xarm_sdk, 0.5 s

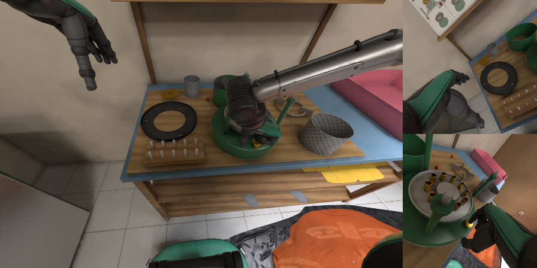R 406 -194 103, 2 1 -100, 31 -95 0, 24, tips 15 20 124, 15 74 124, 6 43 74, -10 40 66, -21 39 60. L 464 168 311, 0 -1 -100, -100 0 0, 96, tips 15 12 123, 21 -106 124, 4 -106 125, -13 -107 122, -28 -104 102. Base. Head -6 40. Camera 147 -7 448, 66 -8 -75, -10 -100 2
right.set_servo_cartesian([406.1, -193.9, 102.8, -179.8, -1.4, 17.8])
right.set_gripper_position(208)
right.move_thumb(15.3, 20.1, 124.5)
right.move_index(15.0, 73.7, 124.4)
right.move_middle(6.3, 43.4, 74.1)
right.move_ring(-9.8, 40.3, 66.0)
right.move_little(-21.1, 38.6, 60.0)
left.set_servo_cartesian([463.9, 168.0, 310.7, 180.0, -0.4, -89.9])
left.set_gripper_position(850)
left.move_thumb(15.1, 12.0, 123.1)
left.move_index(21.1, -105.7, 124.2)
left.move_middle(4.0, -106.2, 125.3)
left.move_ring(-12.5, -106.9, 121.6)
left.move_little(-28.1, -104.4, 102.2)
base.move(0.0, 0.0, 0.0)
head.move(-5.7, 40.0)

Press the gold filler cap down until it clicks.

right.set_servo_cartesian([406.9, -197.9, 109.2, -178.4, -0.3, 17.7])
right.set_gripper_position(209)
right.move_thumb(15.4, 19.9, 124.5)
right.move_index(15.3, 73.7, 125.5)
right.move_middle(6.3, 43.6, 73.6)
right.move_ring(-9.8, 40.4, 65.9)
right.move_little(-20.8, 38.6, 60.0)
left.set_servo_cartesian([466.3, 166.7, 310.6, 179.9, -0.4, -89.9])
base.move(0.1, 0.2, 0.0)
head.move(-5.8, 39.9)
